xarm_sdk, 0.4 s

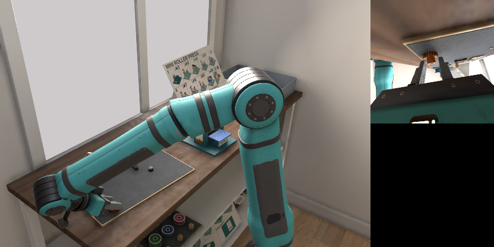R 537 151 36, -24 -74 -63, 95 -30 0, 32. Camera 32 795 740, 34 -81 -47, -92 -39 2
arm.set_servo_cartesian([536.8, 151.2, 36.2, -179.9, 51.1, 72.6])
arm.set_gripper_position(246)

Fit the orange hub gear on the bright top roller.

arm.set_servo_cartesian([537.0, 151.2, 36.1, -179.9, 51.2, 72.6])
arm.set_gripper_position(0)
